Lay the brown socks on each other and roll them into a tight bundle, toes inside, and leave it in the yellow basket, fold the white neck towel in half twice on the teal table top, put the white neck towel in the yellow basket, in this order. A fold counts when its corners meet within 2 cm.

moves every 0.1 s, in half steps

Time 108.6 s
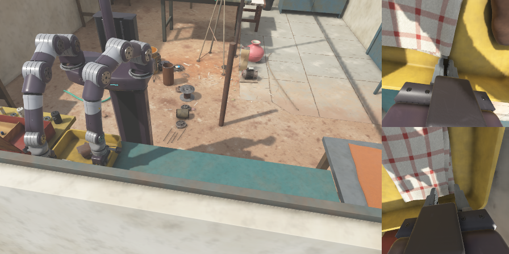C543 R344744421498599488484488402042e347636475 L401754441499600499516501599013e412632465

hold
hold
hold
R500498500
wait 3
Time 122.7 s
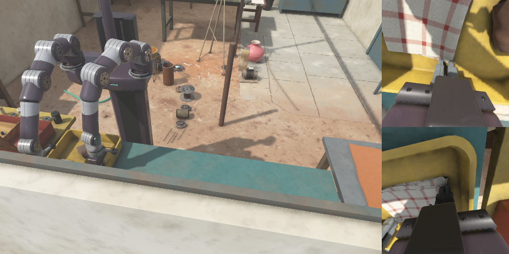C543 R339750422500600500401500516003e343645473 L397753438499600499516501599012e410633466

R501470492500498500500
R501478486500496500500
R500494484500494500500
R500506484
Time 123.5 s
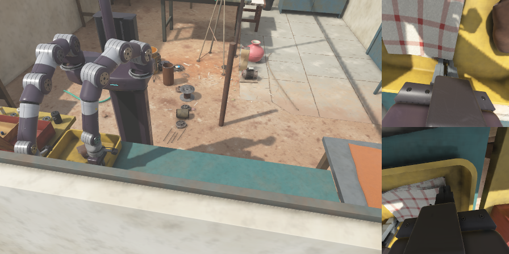C543 R340749417500600500401500511003e343649472 L397753438499600499516501599012e410632466

R500498500500500500500
hold
hold
R500506500
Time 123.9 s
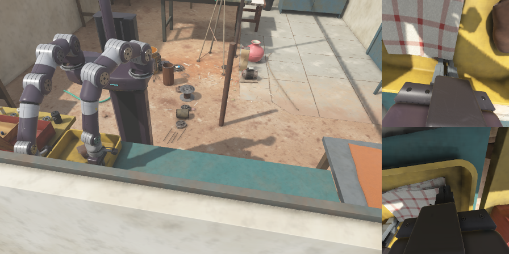C543 R339749417500600500401500511003e343649472 L397753438499600499516501599012e410633466

R500512500500500500511
hold
hold
R501498502498500501497
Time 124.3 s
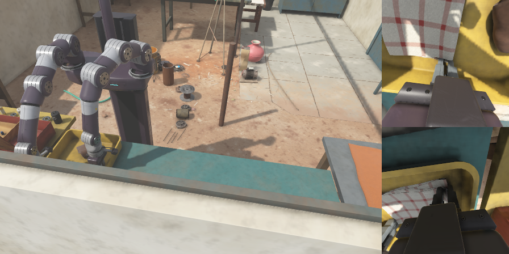C543 R339750417500600500401500511014e343651472 L397753438499600499516501599012e410632466

hold
hold
R500496503
R501480502
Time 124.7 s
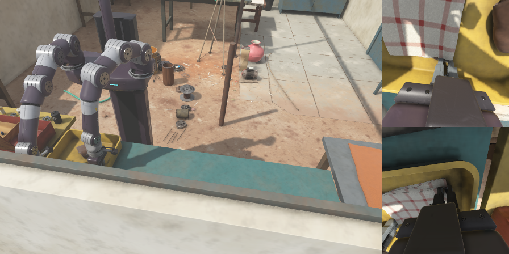C543 R339750417500600500401500511011e343651472 L397753438499600499516501599012e410632466

R506466500
R520476502
R532496504
R527518504
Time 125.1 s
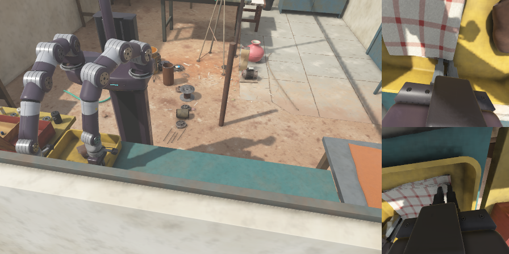C543 R343746417500600500401500511011e345646472 L397753438499600499516501599012e410633466

R513534502
R501532502
R497522503
R493510501
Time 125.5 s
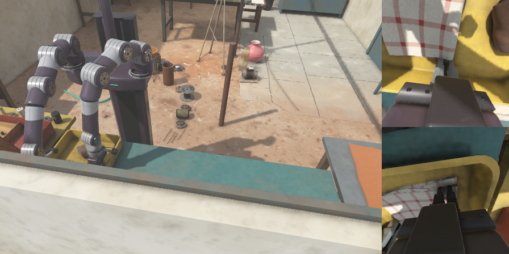C543 R344752417500600500401500511011e346653472 L397753438499600499516501599012e410632466

R490502498
R487502498500502500500
R486504499
R486502499500502500500
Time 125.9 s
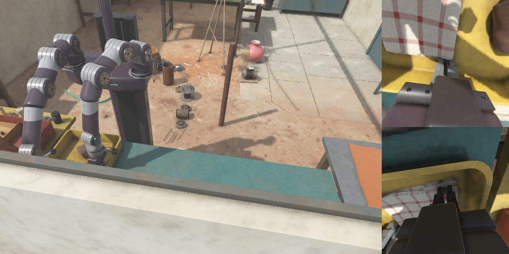C543 R342753416500600500401500511011e345654472 L397753438499600499516501599012e410633465

R487502500
R492502499
R496502501
hold
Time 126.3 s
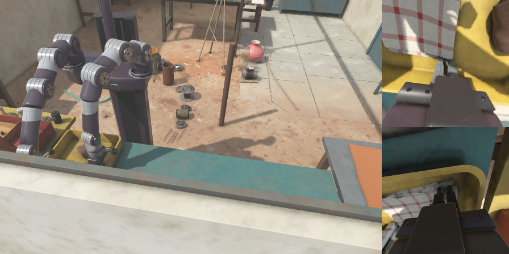C543 R341753416500600500401500512011e344655472 L397753438499600499516501599012e410633465

hold
hold
R498486501
R500468503500500500518 L504504505
R512446508 L504486505
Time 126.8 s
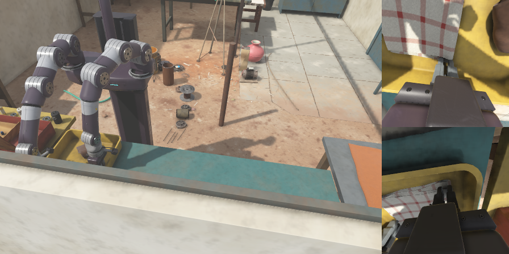C543 R340750416500600500401500512016e344651472 L397753438499600499516501599012e410632466

R528434518500498500500 L500462503
R536436524 L487438488
R536450527501498502500 L471428472
R523470517 L453444451
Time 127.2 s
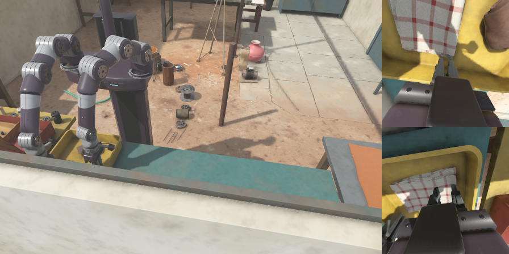C543 R347738420500600499401500511029e348635473 L395742436500600499516501599013e409624467

L444468440
R501500502 L461488460
L486496486
hold
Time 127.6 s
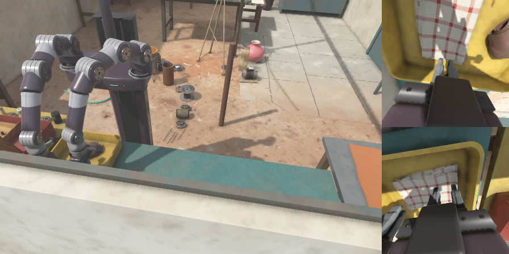C543 R348737420500600500401500511029e348634473 L386738427500600500516500599013e406627466

hold
hold
hold
R532526470494500500532 L502500509
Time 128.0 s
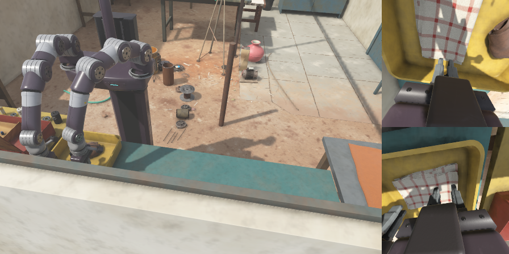C543 R348737421500600500401500511029e348634473 L387738427500600500516500599013e407626466

R561552445488500502540 L506498519
R559560449488500502527 L509498523
R538548468 L510498521
R517528486494500500500 L505498515
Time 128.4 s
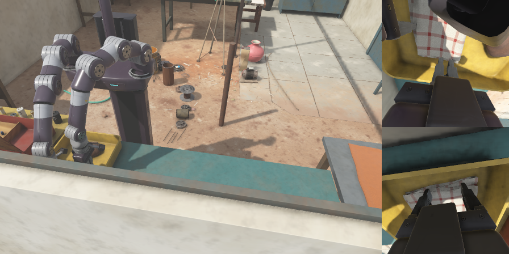C543 R358748411499600495401499511074e355652472 L388738431500600500516500599013e407624467

R505510496
hold
hold
hold
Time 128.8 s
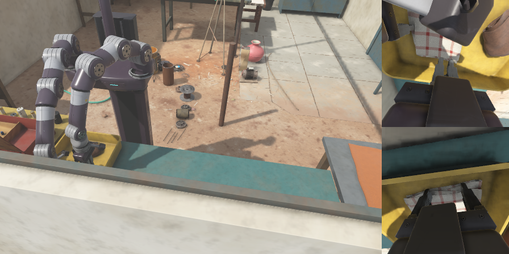C543 R359749410499600493401500511074e355654472 L388738432500600500516500599013e407624468

R500504497499500498500
R499512493500500497500
R499518496
R500520500499500498500
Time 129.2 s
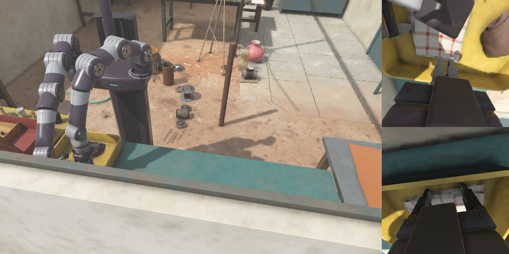C543 R359752408500600494401501511074e354660473 L388738432500600500516500599013e407624468

R500514503
R500506503500500500505
R501506504500500500500 L501500502
R504506505500500500508
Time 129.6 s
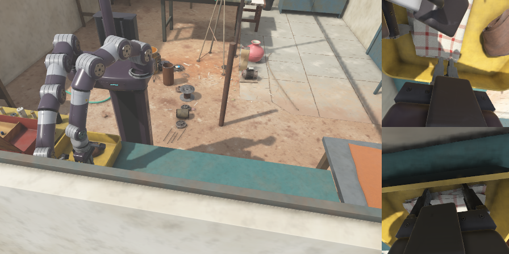C543 R359753408501600493401501511082e354663473 L388738432500600500516500599013e407624468

R504506505
R504506505
hold
hold
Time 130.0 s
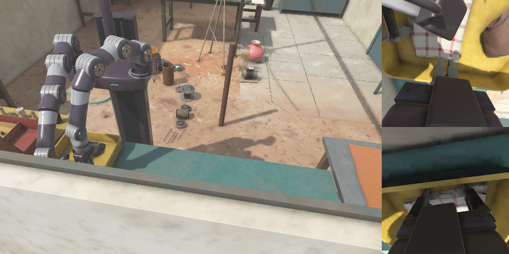C543 R359753408500600493401501511082e355664473 L388738432500600500516500599013e407624468

R503494503 L501472502500500500518
R501478504e501456492 L504444502500500500537
R500446513 L507430502
R498416523 L511432507500500500518
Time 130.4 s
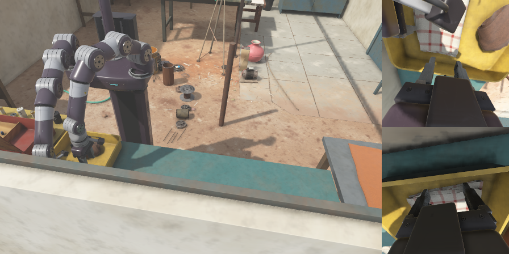C543 R360746409501600493401501511083e355653471 L389727432500600500516500599063e408616469

R494406536 L513434510
R488408544501500502500 L516434507500500500519
R483414551 L519438507
R479420555504500502503 L521444509502500499500
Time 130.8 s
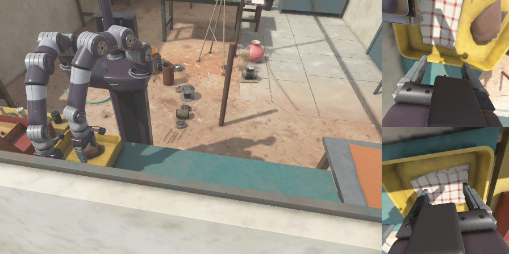C543 R357727418500600492401501511083e354626473 L393714433499600499516501599087e412604473

R474426562 L515464505
R471432567 L505486503
R469438571
R467444570504500502500
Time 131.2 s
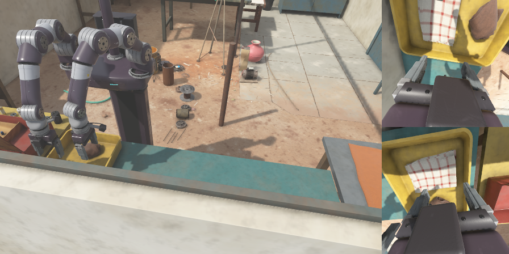C543 R351714432500600493401500511086e350606482 L394711434500600500516500599087e413601475

R478466545 L501498502
R493486519
R500498503503500500500
hold
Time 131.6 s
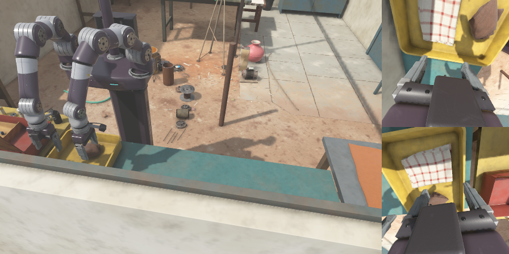C543 R349711436499600495401500511086e349601485 L394711433500600500516500599087e413601474

R500498503
hold
hold
hold
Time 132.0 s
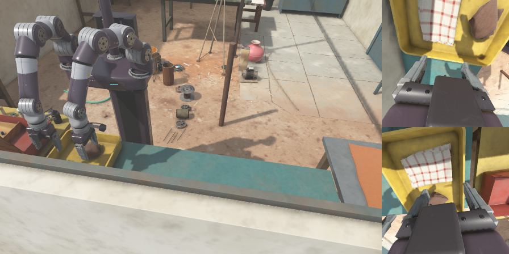C543 R349711436499600495401500511086e349601485 L394711434500600500516500599087e413600475

hold
hold
hold
hold
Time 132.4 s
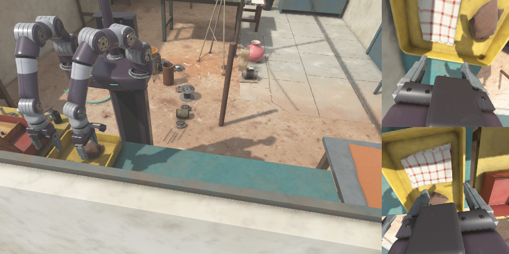C543 R349711436499600495401500511086e349601485 L394711433500600500516500599087e413601475

hold
hold
hold
hold
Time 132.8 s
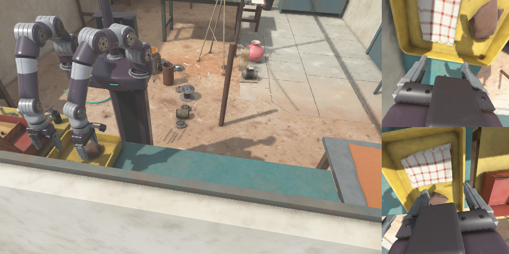C543 R349711436499600495401500511086e349601485 L394711434500600500516500599087e413601475

done
